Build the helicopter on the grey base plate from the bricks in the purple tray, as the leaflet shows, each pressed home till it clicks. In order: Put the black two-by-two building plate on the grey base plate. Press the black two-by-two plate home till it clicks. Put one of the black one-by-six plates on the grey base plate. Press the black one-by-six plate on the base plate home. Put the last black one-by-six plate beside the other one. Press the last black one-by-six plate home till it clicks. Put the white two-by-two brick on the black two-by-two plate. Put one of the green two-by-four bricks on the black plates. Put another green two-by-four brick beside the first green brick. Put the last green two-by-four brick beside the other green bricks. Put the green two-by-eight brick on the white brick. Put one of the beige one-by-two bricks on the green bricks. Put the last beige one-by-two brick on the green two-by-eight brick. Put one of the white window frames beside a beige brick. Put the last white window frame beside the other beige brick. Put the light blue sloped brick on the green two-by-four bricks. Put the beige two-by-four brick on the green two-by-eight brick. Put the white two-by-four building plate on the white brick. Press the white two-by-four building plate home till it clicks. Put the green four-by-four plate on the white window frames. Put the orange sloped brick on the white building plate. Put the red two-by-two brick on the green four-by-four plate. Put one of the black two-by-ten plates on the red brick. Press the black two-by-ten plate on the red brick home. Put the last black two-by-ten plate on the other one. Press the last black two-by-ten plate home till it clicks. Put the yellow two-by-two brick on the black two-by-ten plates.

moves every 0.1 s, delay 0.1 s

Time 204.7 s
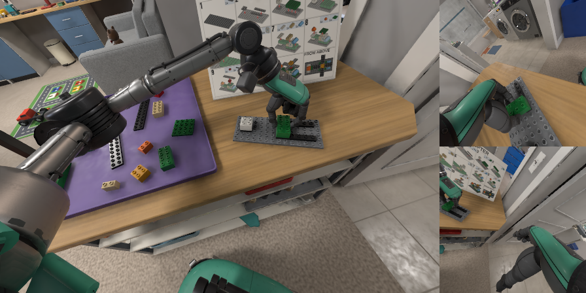C552 R592516253500600500535500594096t515488623i521606624m504606625r487607622l472604602e622524179 L533577320501600500403500523016t515475624i515432626m507455563r490458556l478458551e432544303

Li500500499
Lt500501500i500499500
Lt500503500i500498500
Lt500505500i500496500
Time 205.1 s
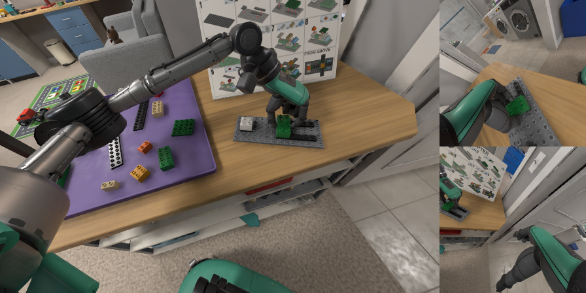C552 R592516253500600500535500594096t515488623i521606624m504606625r487607622l472604602e622524179 L533577320500600500403500523019t515476624i515431625m507455563r490458556l478458551e431544302

L500498500t500507500i500493500m500501505r500502503l500501501
L500495500t500504500i500496500m500502507r500502506l501502505
L500487499m500502508r500501505l501503505
L497480499m499500506r500500503l501502506
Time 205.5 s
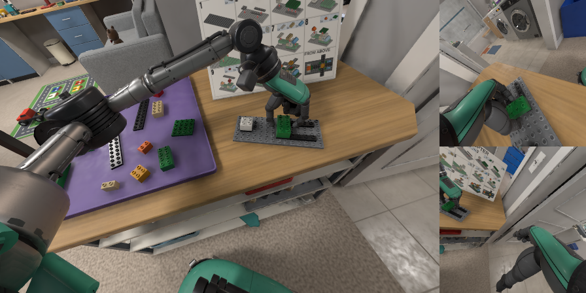C552 R592516253500600500535500594096t515488623i521606624m504606625r487607622l472604602e622524178 L533576320500600500403500523027t515482624i515425625m507457568r490460560l478460554e432544302

L485478500500499500500m499499504r500500502l500500503
L471480500500497500500t500502500i501497500r500500502l500500503
L456487500500496500500t500508500i500492500r500500502e461492489
L447494500500496500500t500513500i500487500m500500501r500500502e453494483
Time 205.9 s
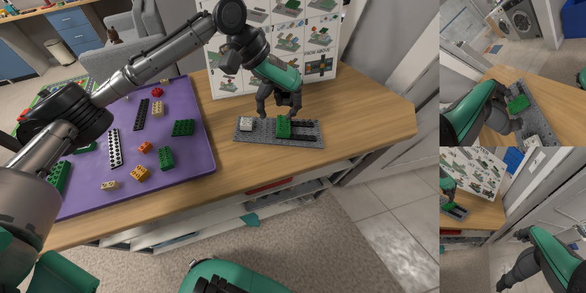C552 R592516253499600500535500594096t515488623i521606624m504606625r487607622l472604602e621524178 L524567320501600501402501520028t515483624i515423625m506456573r490459563l478461558e426541302

L444498500499496500500t500515500i500485500r500500502l501500501e451495478
L444500500499496501500i500490500r500500502
L443500500499496501500
L443499499499496500500
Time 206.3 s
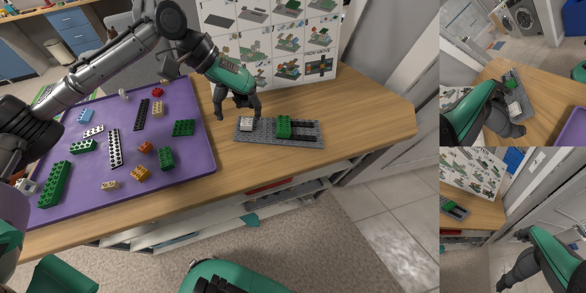C552 R593516253499600500535500594096t515488623i521606624m504606625r487607622l472604602e621524178 L500566320501600501401500514051t515498624i515408625m506456574r490459565l479461559e406539292

L443499499499496500500
L443499500499496501500
L443500500499496501500
L443500500499496501500
